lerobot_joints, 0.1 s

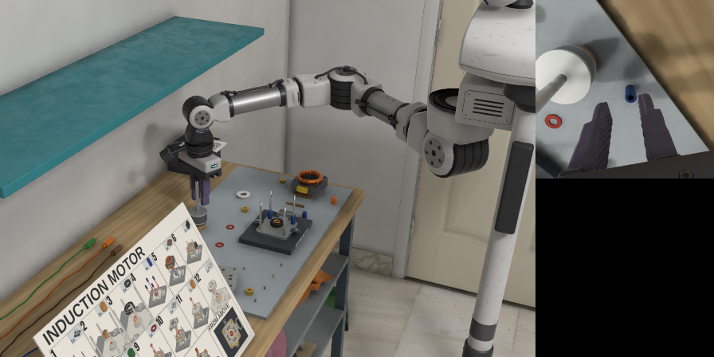R joints 41 93 -97 83 94 -83 -23, 826 5 880, 0 0 -100, 90 -43 0, 26. Torso joints 647. Base. Camera 102 1380 1733, 33 -83 -46, -93 -38 2
{"j1.pos": 40.9, "j2.pos": 92.9, "j3.pos": -96.8, "j4.pos": 83.1, "j5.pos": 93.8, "j6.pos": -83.4, "j7.pos": -22.6, "grip.pos": 23, "t1.pos": 646.5, "forward.pos": 0.0, "left.pos": 0.0, "turn_left.pos": 0.0}

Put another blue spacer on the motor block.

{"j1.pos": 40.9, "j2.pos": 92.7, "j3.pos": -96.9, "j4.pos": 82.9, "j5.pos": 93.7, "j6.pos": -83.2, "j7.pos": -22.7, "grip.pos": 23, "t1.pos": 646.5, "forward.pos": -0.1, "left.pos": 0.1, "turn_left.pos": 0.0}
